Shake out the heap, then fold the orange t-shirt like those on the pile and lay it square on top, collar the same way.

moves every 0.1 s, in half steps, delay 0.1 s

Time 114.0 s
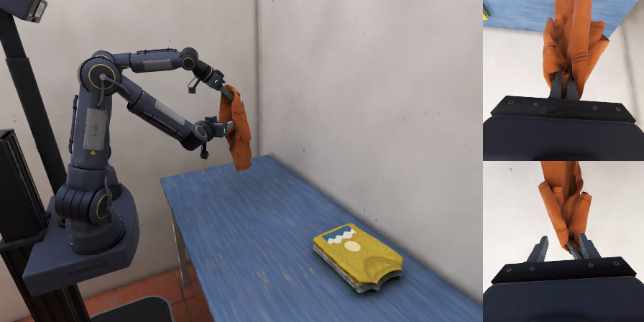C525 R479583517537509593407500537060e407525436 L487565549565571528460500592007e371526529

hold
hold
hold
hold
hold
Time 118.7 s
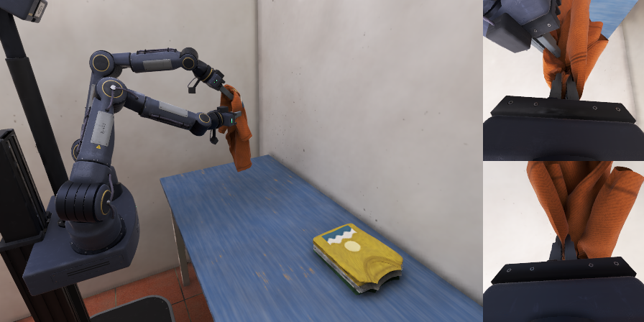C525 R495582547562505578422500562004e393544473 L487565549565571528460500592007e371526528

hold
hold
hold
hold
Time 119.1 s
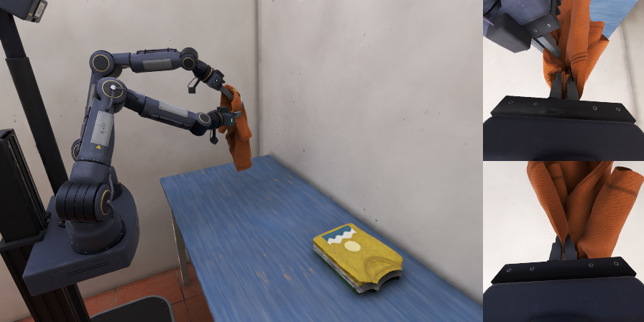C525 R495582547562505578422500562004e393544473 L487565549565571528460500592007e371526528

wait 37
R499498496
hold
hold
hold
hold
L498498498500500500540
L498498498500500500540
L499498496500500500540
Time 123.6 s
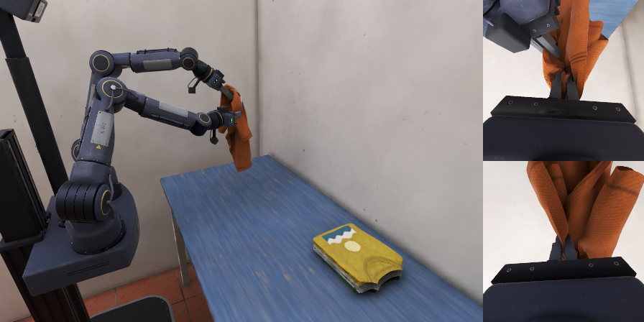C525 R495582547562505578422500562004e393544473 L487565549565571528460500592007e371526529

L499498496500500500540
L499498496500500500533
hold
hold
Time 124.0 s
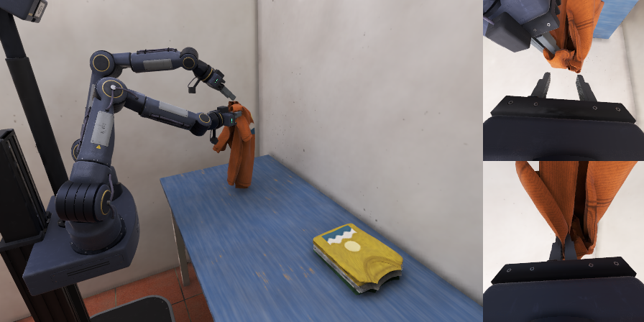C525 R495582547562505578422500562004e393544473 L487565549565571528460500592055e371526528

hold
hold
hold
L487484494
